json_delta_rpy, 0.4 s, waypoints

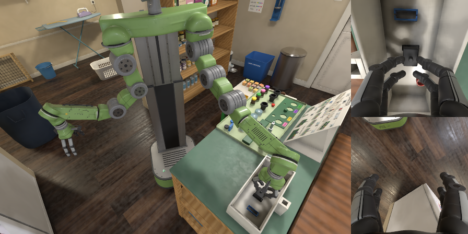R 189 -584 106, 0 0 -100, 100 -10 0, 126, tips 18 -74 147, 18 74 147, -18 74 147, -18 -74 147. L 672 325 52, -1 0 -100, -85 -52 0, 23, tips 18 21 146, 18 -17 146, -18 -16 146, -18 16 146. Base. Camera 919 -89 853, -72 11 -69, 22 97 -8

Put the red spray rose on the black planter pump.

{"right": {"position": {"x": -0.1, "y": 0.1, "z": 0.0}, "middle": {"middle_x": 0.0, "middle_y": -0.1, "middle_z": 0.0}, "ring": {"ring_x": 0.0, "ring_y": 0.1, "ring_z": 0.0}}, "left": {"position": {"x": -1.6, "y": 2.0, "z": 16.8}, "rotation": {"roll": 0.0, "pitch": 0.1, "yaw": -0.5}, "grip": 0.29, "thumb": {"thumb_x": 0.0, "thumb_y": 5.0, "thumb_z": -0.1}, "index": {"index_x": 0.0, "index_y": -9.3, "index_z": -0.1}, "middle": {"middle_x": 0.0, "middle_y": -11.0, "middle_z": 0.5}, "ring": {"ring_x": 0.0, "ring_y": 11.1, "ring_z": 0.5}}}
